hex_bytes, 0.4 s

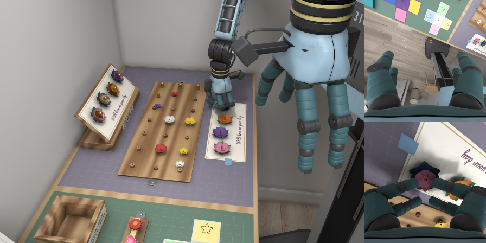R 114 708 970, 1 100 0, 35 0 -94, 20, tips 19 -18 109, 19 19 109, -19 14 107, -19 -14 107. L 138 275 338, 0 100 0, -20 0 98, 112, tips 19 66 131, 19 -66 131, -19 -66 131, -19 66 131. Base. Camera 715, -1 62 78, 100 2 0

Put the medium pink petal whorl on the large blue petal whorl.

8017FE7D2800800800BC080079681080086C81A8008518028007B0802800800800800800800000800800800800800800800800800800800800800800800
